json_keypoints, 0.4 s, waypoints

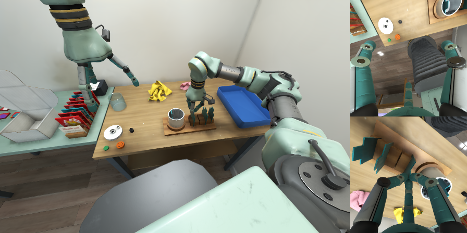R 462 -299 118, 0 0 -100, 25 97 0, 4, tips 0 -11 147, 8 5 148, -8 5 148. L 452 30 350, 0 0 -100, 0 -100 0, 142, tips 0 82 147, 71 -41 147, -71 -41 147. Camera 98 -34 554, 61 -27 -74, -40 -91 0
{"right": {"points": [462.2, -299.9, 238.3, 459.3, -311.0, 118.3, 465.4, -287.9, 118.4], "thumb": [0.0, -10.7, 147.4], "index": [8.3, 5.1, 147.6], "middle": [-7.9, 5.1, 147.9]}, "left": {"points": [451.8, 29.7, 469.9, 451.5, -51.2, 349.8, 451.5, 110.9, 350.1], "thumb": [0.0, 82.0, 146.6], "index": [71.1, -41.1, 146.5], "middle": [-71.1, -41.0, 146.5]}}

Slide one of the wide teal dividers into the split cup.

{"right": {"points": [461.7, -299.4, 238.2, 456.5, -321.5, 118.2, 468.2, -277.3, 118.2], "thumb": [0.0, 17.1, 127.7], "index": [-24.1, -13.9, 118.2], "middle": [25.0, -14.7, 117.1]}, "left": {"points": [451.9, 29.4, 469.9, 452.5, -51.3, 349.7, 450.7, 110.8, 350.2]}}
